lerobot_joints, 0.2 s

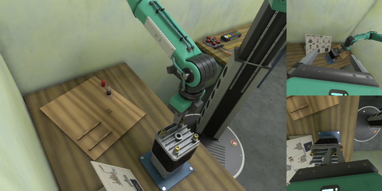R joints 42 58 -74 110 58 -76 -7, 455 -306 235, -1 0 -100, -87 50 1, 17. L joints 26 33 -21 113 -88 66 -24, 555 101 521, 19 -92 -34, -91 -29 28, 110. Torso joints 933. Camera 889 -359 754, -68 -12 -72, -29 95 11
{"right_j1.pos": 42.4, "right_j2.pos": 57.9, "right_j3.pos": -73.9, "right_j4.pos": 110.4, "right_j5.pos": 58.4, "right_j6.pos": -75.8, "right_j7.pos": -7.0, "right_grip.pos": 15, "left_j1.pos": 26.1, "left_j2.pos": 33.5, "left_j3.pos": -20.7, "left_j4.pos": 112.6, "left_j5.pos": -88.0, "left_j6.pos": 66.0, "left_j7.pos": -23.9, "left_grip.pos": 100, "t1.pos": 933.1}

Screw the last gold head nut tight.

{"right_j1.pos": 43.2, "right_j2.pos": 55.1, "right_j3.pos": -73.9, "right_j4.pos": 108.9, "right_j5.pos": 58.0, "right_j6.pos": -77.1, "right_j7.pos": -6.3, "right_grip.pos": 15, "left_j1.pos": 26.3, "left_j2.pos": 33.4, "left_j3.pos": -20.8, "left_j4.pos": 112.2, "left_j5.pos": -87.9, "left_j6.pos": 66.0, "left_j7.pos": -24.1, "left_grip.pos": 100, "t1.pos": 933.1}
